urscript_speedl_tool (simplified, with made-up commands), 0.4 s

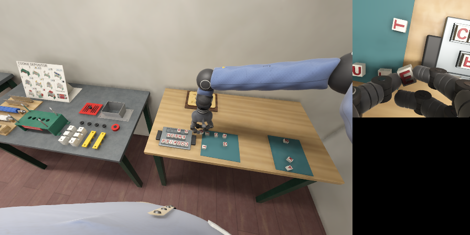R 143 716 499, 5 100 2, -100 5 6, 3, tips 0 -25 177, 15 11 177, -15 -11 160. Base. Camera 799, 0 77 64, 100 0 0

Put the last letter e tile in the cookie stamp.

speedl(in_tool([-0.055, 0.257, -0.003, 0.05, 0.03, 0.80]), a=5)
rq_move(255)
set_thumb([0.000, 0.000, 0.000])
set_index([0.000, 0.000, 0.000])
set_middle([0.000, 0.000, 0.000])
set_base([0.000, 0.000, 0.000])
